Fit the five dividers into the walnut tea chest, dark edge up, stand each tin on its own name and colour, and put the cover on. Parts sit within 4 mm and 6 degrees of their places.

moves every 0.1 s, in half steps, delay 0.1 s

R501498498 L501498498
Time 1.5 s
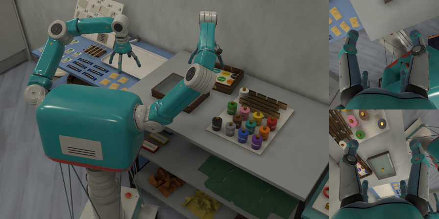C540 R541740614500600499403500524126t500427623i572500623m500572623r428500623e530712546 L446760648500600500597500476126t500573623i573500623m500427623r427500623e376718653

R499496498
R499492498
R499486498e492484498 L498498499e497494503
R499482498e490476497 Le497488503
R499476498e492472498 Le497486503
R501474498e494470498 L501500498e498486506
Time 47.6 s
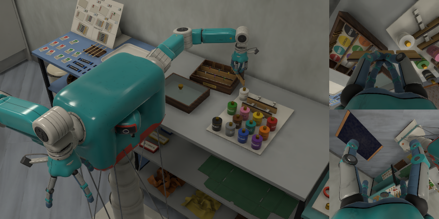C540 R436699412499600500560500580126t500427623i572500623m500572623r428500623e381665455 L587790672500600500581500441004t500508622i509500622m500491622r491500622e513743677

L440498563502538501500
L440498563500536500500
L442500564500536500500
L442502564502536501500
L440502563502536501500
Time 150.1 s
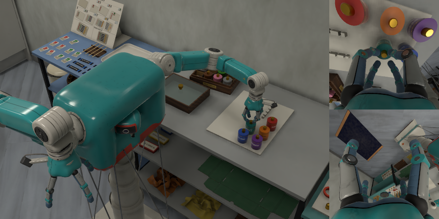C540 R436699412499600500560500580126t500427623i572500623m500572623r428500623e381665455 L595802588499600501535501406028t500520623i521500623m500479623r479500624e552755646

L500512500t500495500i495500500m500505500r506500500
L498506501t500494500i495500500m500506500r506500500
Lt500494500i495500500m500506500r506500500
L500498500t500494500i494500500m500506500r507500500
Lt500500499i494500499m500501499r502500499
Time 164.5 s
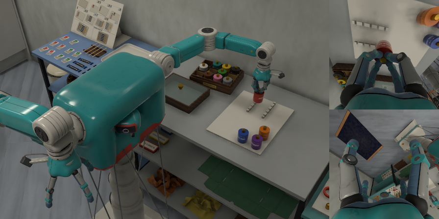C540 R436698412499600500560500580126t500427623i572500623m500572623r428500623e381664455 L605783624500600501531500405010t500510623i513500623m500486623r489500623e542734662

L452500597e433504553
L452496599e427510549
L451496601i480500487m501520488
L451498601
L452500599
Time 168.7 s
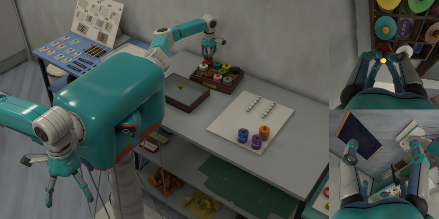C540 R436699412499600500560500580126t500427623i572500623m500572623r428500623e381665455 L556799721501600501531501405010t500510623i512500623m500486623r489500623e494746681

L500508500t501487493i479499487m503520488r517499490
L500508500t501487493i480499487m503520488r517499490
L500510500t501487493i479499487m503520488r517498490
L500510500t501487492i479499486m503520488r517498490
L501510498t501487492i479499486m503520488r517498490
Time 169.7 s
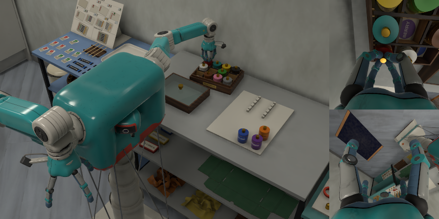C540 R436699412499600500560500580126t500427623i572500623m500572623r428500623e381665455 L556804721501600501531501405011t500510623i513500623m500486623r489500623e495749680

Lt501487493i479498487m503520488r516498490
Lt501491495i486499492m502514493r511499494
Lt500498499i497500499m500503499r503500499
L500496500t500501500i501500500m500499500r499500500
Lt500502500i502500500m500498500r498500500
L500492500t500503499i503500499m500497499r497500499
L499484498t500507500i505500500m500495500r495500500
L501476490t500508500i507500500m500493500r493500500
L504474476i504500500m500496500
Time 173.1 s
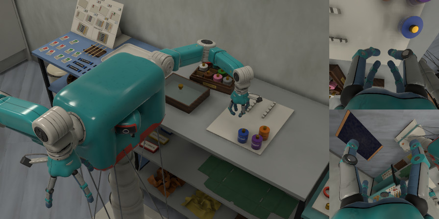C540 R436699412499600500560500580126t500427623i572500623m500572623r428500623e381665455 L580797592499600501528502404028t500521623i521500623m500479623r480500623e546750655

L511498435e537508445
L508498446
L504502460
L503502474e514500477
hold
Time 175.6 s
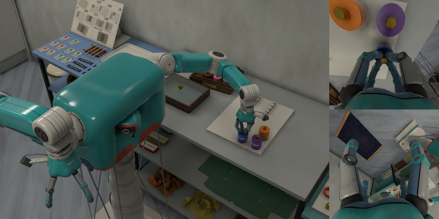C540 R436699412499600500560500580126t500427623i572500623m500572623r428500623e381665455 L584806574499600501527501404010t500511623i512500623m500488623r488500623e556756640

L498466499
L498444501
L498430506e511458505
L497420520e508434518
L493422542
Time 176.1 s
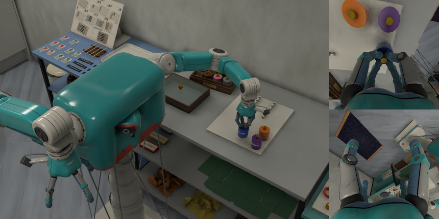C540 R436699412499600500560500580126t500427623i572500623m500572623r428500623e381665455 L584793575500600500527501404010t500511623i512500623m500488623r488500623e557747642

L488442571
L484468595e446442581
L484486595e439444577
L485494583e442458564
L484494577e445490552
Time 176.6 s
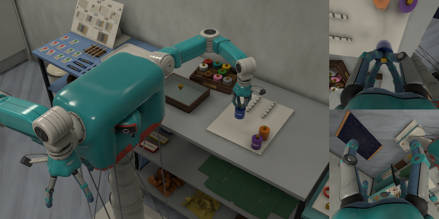C540 R436698412499600500560500580126t500427623i572500623m500572623r428500623e381665455 L580783595500600500527500404010t500511623i512500623m500488623r488500623e544731660

L481494580e439518552
L480492586
L476488593501500498500e425536549
L470484600e418528547
L465478604e412508545
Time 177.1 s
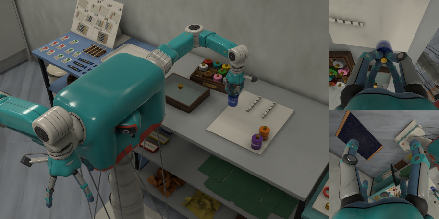C540 R436698412499600500560500580126t500427623i572500623m500572623r428500623e381665455 L574781617500600500527500404010t500511623i512500623m500488623r488500623e525738673

L461476603502500501500e411492541
L460474599e413494533
L458478599e415508525
L457486601
L457494601
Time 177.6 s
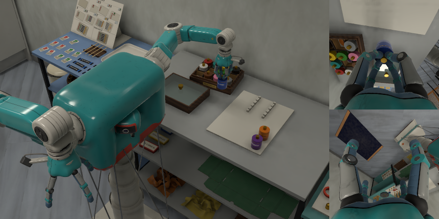C540 R436699412499600500560500580126t500427623i572500623m500572623r428500623e381666455 L563776644500600500527500404010t500511623i512500623m500488623r488500623e501740681

L459500601
L459506601
L460512599502500499500
L460516599
L460520597e446518492
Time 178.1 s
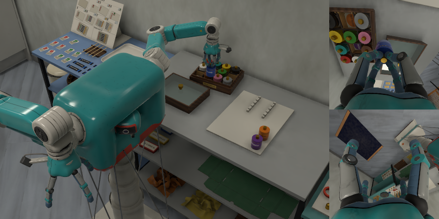C540 R436699412499600500560500580126t500427623i572500623m500572623r428500623e381665455 L552777671501600501527501404010t500511623i512500623m500488623r488500623e481744682

L463524594e459518491
L468530583500500500500
L471532573
L478534552
L488538532
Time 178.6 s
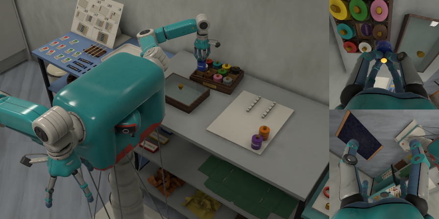C540 R436699412499600500560500580126t500427623i572500623m500572623r428500623e381665455 L542785694501600501527501404010t500511623i512500623m500488623r488500623e472747680

L494538515
L498530506
L500516500
L501504498t500486493i481500488m499519489
hold
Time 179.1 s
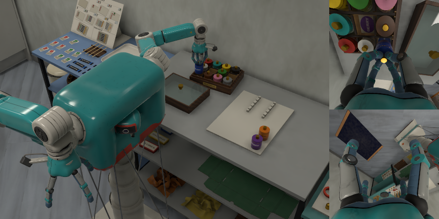C540 R436699412499600500560500580126t500427623i572500623m500572623r428500623e381665455 L541793697500600501527501404010t500511623i512500623m500488623r488500623e471750679

hold
hold
L500498500
L501502498
L501506498498500499500
L501508498
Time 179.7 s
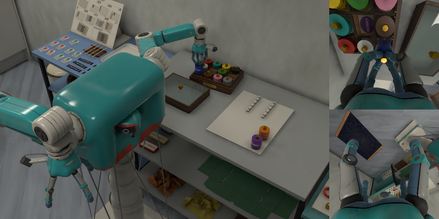C540 R436699412499600500560500580126t500427623i572500623m500572623r428500623e381665455 L541794696501600501527501404010t500511624i512500623m500488623r488500623e471750679

L500508500
L500508500
L498508499
L498510499
L500510500
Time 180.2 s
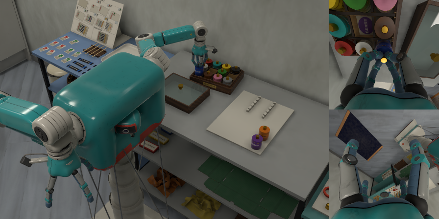C540 R436699412499600500560500580126t500427623i572500623m500572623r428500623e381665455 L541796696501600500527500404010t500511624i512500623m500488623r488500623e471751678

L502508501
L500508500
L500510500
L500510500
L500508500
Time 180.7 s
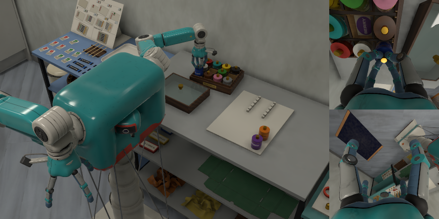C540 R436699412499600500560500580126t500427623i572500623m500572623r428500623e381665455 L541800696501600500527500404010t500511624i512500623m500488623r488500623e471753678

L500508500
L500510500
L500510500m499519489
L500508500m499519489
L500508500m499519489e501512496
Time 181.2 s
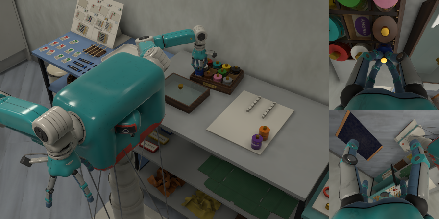C540 R436699412499600500560500580126t500427623i572500623m500572623r428500623e381665455 L541803696501600500527500404010t500511624i512500623m500488623r488500623e471754677

L498506499m499519490
L498502499m499519490
Lm499519489
L500500500m499519489
Lt500487493i482500489m499518490r518500489
Lt500494497i491500495m499509496r509500495
L500498500t500501500i501500500m500500501r499500500
Lt500502500i501500500m500498500r499500500
L500496500t500502500i502500500m500497500r498500500
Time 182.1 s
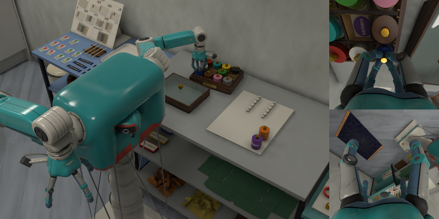C540 R436699412499600500560500580126t500427623i572500623m500572623r428500623e381665455 L541804696501600500527500404013t500513624i514500623m500486624r486500623e471755677

L501490498t500503499i503500499m500496499r497500499
L501480496t500508500i508500500m500493500r492500500
L507474487t500507500i507500500m500494500r494500500
L515474475t500504500i504500501m500497500
L523476458i501500500
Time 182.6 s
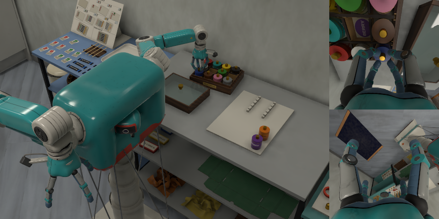C540 R436699412499600500560500580126t500427623i572500623m500572623r428500623e381665455 L543799693501600500527500404028t500521624i521500623m500479623r480500623e472753678

L532480442
L539486428e537510501
L546490417499502502500e548516500
L550494410
L551496406
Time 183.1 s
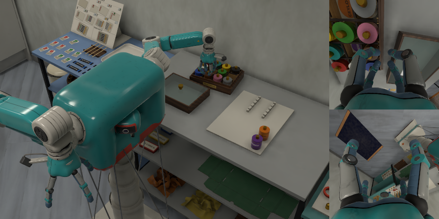C540 R436699412499600500560500580126t500427623i572500623m500572623r428500623e381665455 L554796674500600500526500403028t500521623i521500623m500480623r480500623e483756678

L552496404
L554496402500502500500e576484501
L554498402e581472500
L552498402e586464495
L552498404e588470488
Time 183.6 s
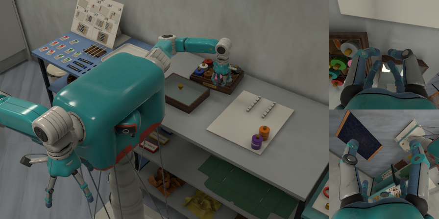C540 R436699412499600500560500580126t500427623i572500623m500572623r428500623e381665455 L569796648500600501525501403028t500521623i521500623m500480623r480500623e504751678

L552498404e591484476
L554496404500502500500
L554496402
L552496402
L552496404e587500444
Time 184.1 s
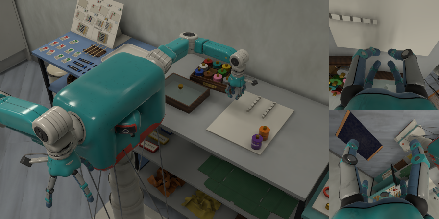C540 R436699412499600500560500580126t500427623i572500623m500572623r428500623e381665455 L582797624500600501525501403028t500521623i521500623m500480623r480500623e525747672

L552496404
L552498402498502499500
L552498404
L549496405498502499500e566534414
L546496411
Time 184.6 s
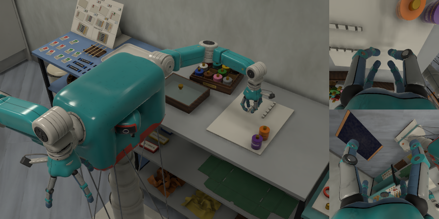C540 R436699412499600500560500580126t500427623i572500623m500572623r428500623e381665455 L598797597499600501524501403028t500521623i521500623m500480623r480500623e551751649

L541498420e548510426
L534498434e538496440
L528498447
L521500458
L516500471500502500500
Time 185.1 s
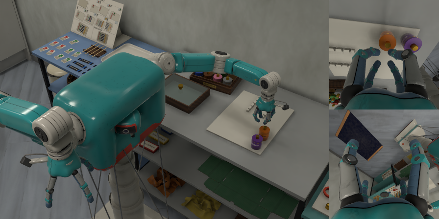C540 R436699412499600500560500580126t500427623i572500623m500572623r428500623e381665455 L607797580500600501524501403028t500521623i521500623m500480623r480500623e560753633

L508500484
hold
L499498498
hold
hold
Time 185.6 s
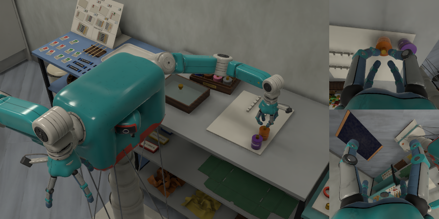C540 R436699412499600500560500580126t500427623i572500623m500572623r428500623e381665455 L609797577500600501523501403028t500521623i521500623m500480623r480500623e562753630

L499498502
Le497512497
Le494526490
Le493534486
Le492534483
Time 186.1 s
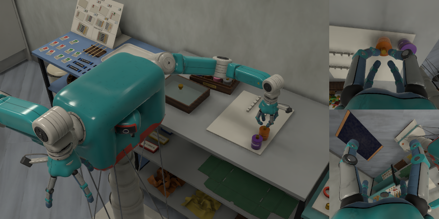C540 R436699412499600500560500580126t500427623i572500623m500572623r428500623e381665455 L609797577500600501523501403028t500521623i521500623m500480623r480500623e561758629

hold
hold
L499498502
hold
hold
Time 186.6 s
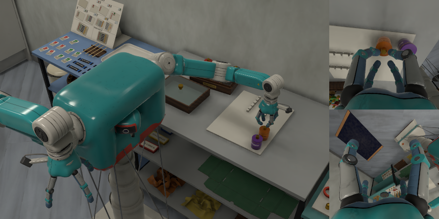C540 R436699412499600500560500580126t500427623i572500623m500572623r428500623e381665455 L609797577500600501523501403028t500521623i521500623m500480623r480500623e560760627

L500510500
L500522500e500496508
L499528502e499494510
L499524502t500495500i496500500m500504500r504500500e497502505
L498520499t500494500m500505500
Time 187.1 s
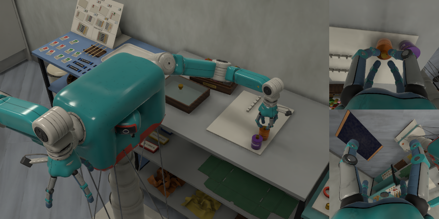C540 R436699412499600500560500580126t500427623i572500623m500572623r428500623e381665455 L609803578500600501523501403026t500519623i520500623m500480623r480500623e560760629

L498514499t500494500i495500500m500505500r504500500
L500506500t500494500i495500500m500505500r505500500
Lt500494500i495500500m500505500r505500500
Lt500494500i495500500m500506500r505500500
Lt500500499i495500500m500501499r505500500
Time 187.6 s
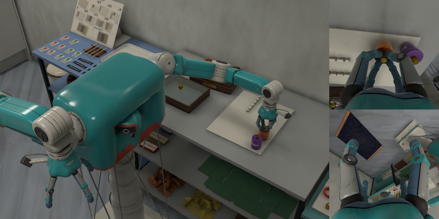C540 R436699412499600500560500580126t500427623i572500623m500572623r428500623e381665455 L609805577500600501523501403013t500512624i514500623m500486624r486500623e559761628

Lt500495497i496500498m500506497r504500498
Lt500489495i489500494m500513493r511500494
Lt500485492i482500489m500520489r517500489
Lt500484491i481500488m500522487r519500488
L499494502t500485491
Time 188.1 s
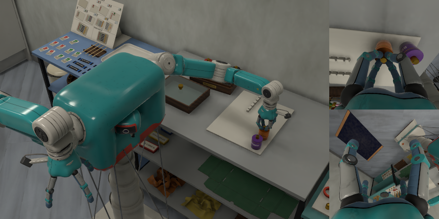C540 R436699412499600500560500580126t500427623i572500623m500572623r428500623e381665455 L609805577500600501523501403010t500510624i512500623m500487623r488500623e559761628

L499482502r518500489
L498464499e507478506
L499442498e514454510
L499428504e516436519
L495422526e509422535
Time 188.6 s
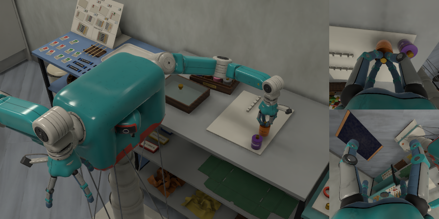C540 R436699412499600500560500580126t500427623i572500623m500572623r428500623e381665455 L609795578500600501523501403010t500510623i512500623m500487623r488500623e562752631

L489426551
L484446578
L479470598
L478486608
L478492608498500499500e442454580
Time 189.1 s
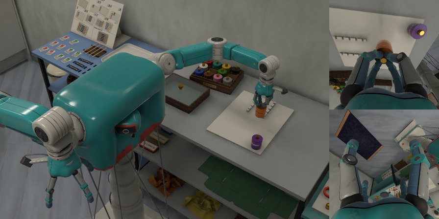C540 R436699412499600500560500580126t500427623i572500623m500572623r428500623e381665455 L605783596500600501523501403010t500510623i512500623m500487623r488500623e557740645

L479496604e440452571
L479498598e444454558
L480498592e449472547
L482498593e445494546
Re499498498 L481500596e448514542
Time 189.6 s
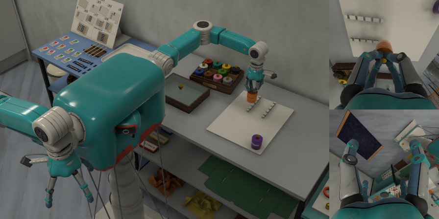C540 R436699412499600501560500580126t500427623i572500623m500572623r428500623e381665455 L599783624500600500523500403010t500510623i512500623m500487623r488500623e538728665

L480498602
L476498607502500499500
L477498612
L477498612
L478498608500498500500
